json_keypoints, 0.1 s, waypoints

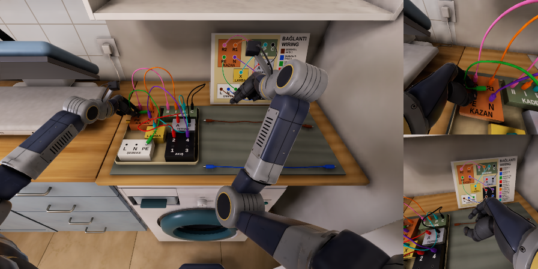R 574 -103 1114, 27 56 -79, 90 -43 1, 12, tips 15 28 124, 15 67 126, 6 44 74, -10 40 66, -21 39 60. L 672 266 965, 29 -55 -79, -89 -45 -2, 6, tips 15 -32 123, 16 -62 124, 6 -43 73, -10 -40 65, -21 -39 58. Base. Head 0 48. Camera 113 2 1453, 67 0 -75, 0 -100 0
{"right": {"points": [541.9, -170.3, 1208.3, 559.3, -96.5, 1113.8, 588.6, -110.3, 1114.0], "thumb": [14.7, 27.7, 124.0], "index": [15.3, 66.7, 125.7], "middle": [6.3, 43.5, 74.5], "ring": [-9.8, 40.3, 65.9], "little": [-21.4, 39.1, 59.7]}, "left": {"points": [637.8, 332.0, 1059.7, 660.8, 260.5, 965.3, 683.7, 271.9, 965.7], "thumb": [15.3, -31.9, 123.1], "index": [15.7, -61.7, 124.2], "middle": [6.2, -43.3, 73.2], "ring": [-9.9, -40.0, 65.4], "little": [-21.4, -39.0, 58.5]}, "base": [0.0, 0.0, 0.000], "head": [0.000, 0.839]}

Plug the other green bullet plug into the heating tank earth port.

{"right": {"points": [540.8, -170.1, 1208.0, 558.2, -96.2, 1113.5, 588.7, -111.0, 1113.6], "thumb": [14.7, 27.8, 124.0], "index": [14.7, 67.5, 126.3], "middle": [6.2, 43.6, 73.5], "ring": [-9.9, 40.3, 65.4], "little": [-20.5, 39.2, 58.3]}, "left": {"points": [638.9, 328.1, 1053.6, 662.0, 256.5, 959.2, 684.9, 267.9, 959.7], "thumb": [14.4, -28.3, 124.8], "index": [14.7, -65.4, 125.9], "middle": [6.2, -43.7, 74.2], "ring": [-9.9, -40.4, 66.2], "little": [-21.5, -39.4, 59.7]}, "base": [-0.4, 0.1, 0.000], "head": [-0.004, 0.836]}
